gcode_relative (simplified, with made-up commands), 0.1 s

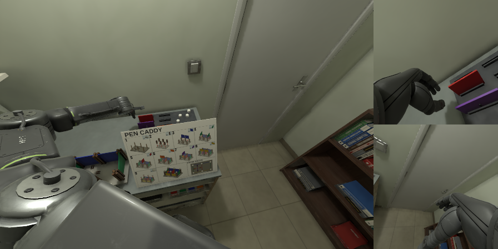R 525 -264 563, 0 0 -100, 100 0 0, 81, tips 13 -10 103, 18 89 104, 3 90 105, -11 90 102, -24 88 86. L 504 546 136, 5 8 -100, -69 -71 -9, 20, tips 12 -23 104, 18 -55 105, 4 -55 105, -10 -56 102, -23 -57 92. Base. Head 23 49. Camera 125 32 677, 61 26 -75, 39 -92 0

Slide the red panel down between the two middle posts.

T2 G91 G1 X14.6 Y-6.9 Z-5.6 A-0.1 B0.1 C-2.5 S19.4
